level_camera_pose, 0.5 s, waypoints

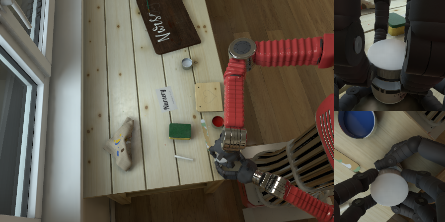R 187 1099 288, 0 100 0, 75 0 -67, 28, tips 20 -21 146, 18 23 146, -18 23 146, -18 -23 146. L 188 1139 285, -76 38 52, 57 0 82, 41, tips 19 29 146, 18 -27 145, -18 -29 145, -18 31 146. Camera 1167, -3 91 41, 100 3 0
R547775322500600500575500433028t500500500i500500500m500500500r500500500 L547785321424538552557500582041t500500500i500500500m500500500r500500500

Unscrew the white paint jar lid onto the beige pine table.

R547774322500600500592500539013t498517493i500475490m500476491r500525490 L547785321424537553557500582025t499476492i500530489m500533488r500464486
